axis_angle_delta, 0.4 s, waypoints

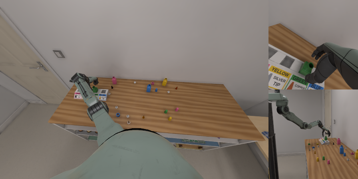R 695 480 117, 0 1 -100, 99 -11 0, 75, tips 19 9 149, 31 103 150, 8 103 150, -13 49 79. Base. Head 5 50. Camera 106 7 818, 64 5 -77, 8 -100 0

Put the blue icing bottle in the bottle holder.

position: 0.6 -3.8 2.9; rotation: -0.56 0.83 -0.08 0.2; gripper: 7.6; thumb: 0.0 -0.1 0.0; index: 0.0 0.0 0.0; middle: 0.0 0.0 0.0; ring: 0.0 0.0 0.1
base: 0.0 0.0 0.0
head: 0.1 0.0
